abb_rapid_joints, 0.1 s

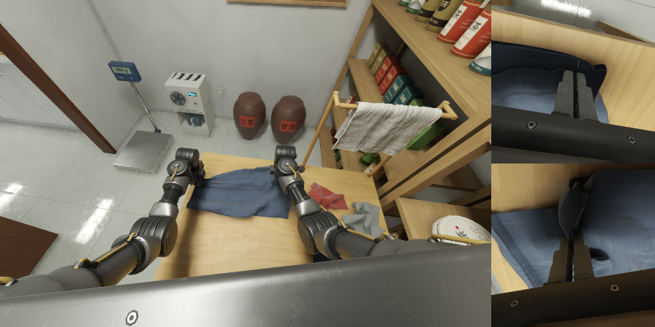R joints 23 -3 -10 69 21 -92 86, 551 -205 836, 1 0 -100, -99 11 -1, 4. L joints 28 -4 -8 60 -5 -88 88, 576 176 832, 0 0 -100, 96 -28 0, 3. Torso joints 915. Base. Head -6 54. Camera 122 -7 1601, 58 -6 -81, -10 -100 0
T_ROB_R: MoveAbsJ [22.7,-3.3,-10.0,69.1,21.1,-91.5,85.8], vmax, fine, tool0;
T_ROB_R: g_MoveTo 4.4;
T_ROB_L: MoveAbsJ [27.6,-4.0,-7.6,60.4,-5.3,-88.1,87.9], vmax, fine, tool0;
T_ROB_L: g_MoveTo 2.8;
Set_torso [914.8];
Set_base [0.0,0.0,0.0];
Set_head [-5.6,54.4];

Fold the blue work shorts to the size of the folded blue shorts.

T_ROB_R: MoveAbsJ [24.1,-3.9,-10.3,66.8,21.2,-90.7,86.3], vmax, fine, tool0;
T_ROB_R: g_MoveTo 0.0;
T_ROB_L: MoveAbsJ [28.7,-3.7,-7.1,58.9,-5.5,-87.6,87.5], vmax, fine, tool0;
T_ROB_L: g_MoveTo 0.0;
